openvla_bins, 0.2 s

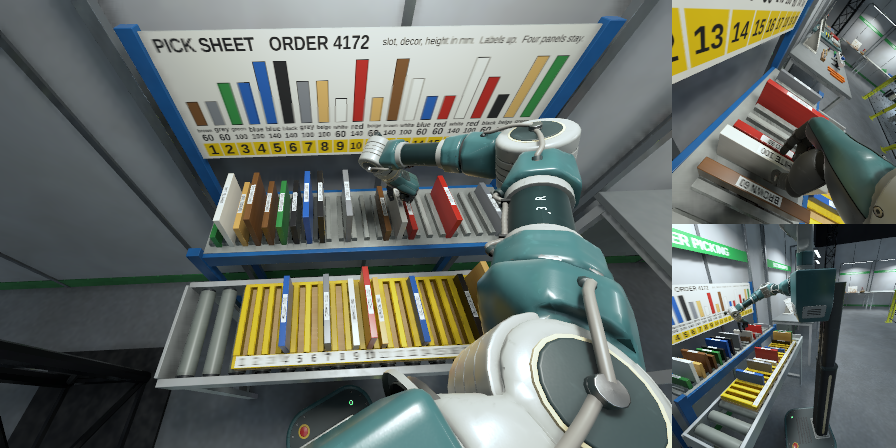R 202 -86 789, -1 53 85, 100 -3 3, 14, tips 15 26 124, 15 68 126, 7 43 74, -10 40 66, -21 39 59. Base. Head -26 52. Camera 1576, 0 -61 -79

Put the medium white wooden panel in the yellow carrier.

128 132 133 128 128 128 37 128 128 128 128 128 128 128 128 128 128 128 128 128 128 128 128 128 128 128 128
